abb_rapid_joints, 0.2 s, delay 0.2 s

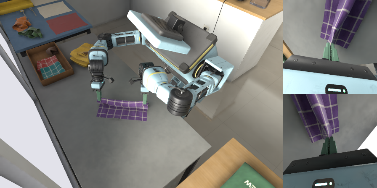R joints 118 34 -78 94 82 -78 -80, 604 -110 81, 25 28 -93, 60 71 37, 2. L joints 139 16 -98 123 91 -99 64, 398 74 84, 25 28 -93, -61 -70 -38, 2. Torso joints 314. Base. Camera 814 615 954, -38 -53 -76, -81 59 0
T_ROB_R: MoveAbsJ [117.7,34.0,-77.8,94.0,82.0,-77.9,-80.3], vmax, fine, tool0;
T_ROB_R: g_MoveTo 2.1;
T_ROB_L: MoveAbsJ [138.7,15.9,-98.3,123.2,91.0,-98.6,64.2], vmax, fine, tool0;
T_ROB_L: g_MoveTo 2.1;
Set_torso [314.2];
Set_base [0.0,0.0,0.0];

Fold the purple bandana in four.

T_ROB_R: MoveAbsJ [122.1,34.8,-77.3,94.6,86.9,-87.9,-80.2], vmax, fine, tool0;
T_ROB_R: g_MoveTo 3.0;
T_ROB_L: MoveAbsJ [139.5,15.2,-91.5,121.7,98.9,-97.9,64.6], vmax, fine, tool0;
T_ROB_L: g_MoveTo 3.0;
Set_base [0.0,-0.1,0.0];
